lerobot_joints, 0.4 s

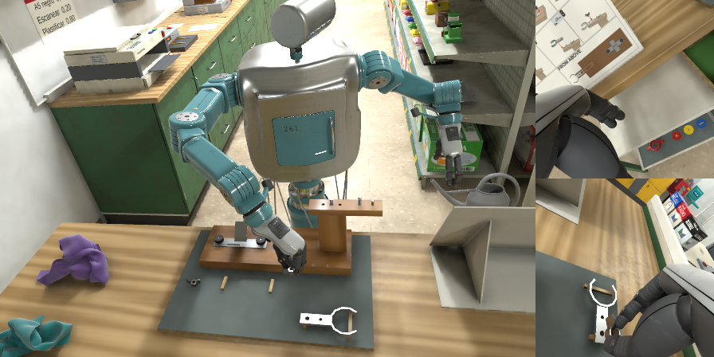R joints 106 19 -100 54 108 -51 -17, 687 -97 139, 1 -1 -100, 68 73 0, 4, tips 15 33 124, 17 58 125, 6 45 62. L joints -18 51 42 144 61 -93 22, 330 388 82, -13 0 -99, -99 0 13, 96, tips 15 12 123, 21 -106 124, 4 -106 125. Torso joints 242. Base. Camera 1286 -91 812, -81 -4 -58, 5 99 -13
{"right_j1.pos": 106.3, "right_j2.pos": 19.3, "right_j3.pos": -99.6, "right_j4.pos": 53.8, "right_j5.pos": 108.4, "right_j6.pos": -51.1, "right_j7.pos": -16.8, "right_grip.pos": 4, "right_thumb_x.pos": 15.4, "right_thumb_y.pos": 32.5, "right_thumb_z.pos": 124.2, "right_index_x.pos": 16.6, "right_index_y.pos": 57.8, "right_index_z.pos": 125.3, "right_middle_x.pos": 6.4, "right_middle_y.pos": 45.1, "right_middle_z.pos": 62.4, "left_j1.pos": -18.3, "left_j2.pos": 50.7, "left_j3.pos": 42.0, "left_j4.pos": 144.1, "left_j5.pos": 61.0, "left_j6.pos": -93.0, "left_j7.pos": 22.3, "left_grip.pos": 100, "left_thumb_x.pos": 15.1, "left_thumb_y.pos": 12.0, "left_thumb_z.pos": 123.1, "left_index_x.pos": 21.2, "left_index_y.pos": -105.7, "left_index_z.pos": 124.2, "left_middle_x.pos": 4.1, "left_middle_y.pos": -106.2, "left_middle_z.pos": 125.3, "t1.pos": 242.1, "forward.pos": 0.0, "left.pos": 0.0, "turn_left.pos": 0.0}

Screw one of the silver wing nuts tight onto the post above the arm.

{"right_j1.pos": 106.0, "right_j2.pos": 15.3, "right_j3.pos": -90.8, "right_j4.pos": 48.8, "right_j5.pos": 119.7, "right_j6.pos": -67.0, "right_j7.pos": -46.6, "right_grip.pos": 0, "right_thumb_x.pos": 16.7, "right_thumb_y.pos": 45.2, "right_thumb_z.pos": 120.3, "right_index_x.pos": 18.2, "right_index_y.pos": 45.4, "right_index_z.pos": 120.9, "right_middle_x.pos": 6.3, "right_middle_y.pos": 44.6, "right_middle_z.pos": 63.0, "left_j1.pos": -18.4, "left_j2.pos": 50.7, "left_j3.pos": 41.8, "left_j4.pos": 144.0, "left_j5.pos": 60.8, "left_j6.pos": -92.8, "left_j7.pos": 22.3, "left_grip.pos": 100, "left_thumb_x.pos": 15.1, "left_thumb_y.pos": 12.0, "left_thumb_z.pos": 123.1, "left_index_x.pos": 21.2, "left_index_y.pos": -105.7, "left_index_z.pos": 124.2, "left_middle_x.pos": 4.1, "left_middle_y.pos": -106.2, "left_middle_z.pos": 125.3, "t1.pos": 243.1, "forward.pos": 0.0, "left.pos": 0.0, "turn_left.pos": 0.0}
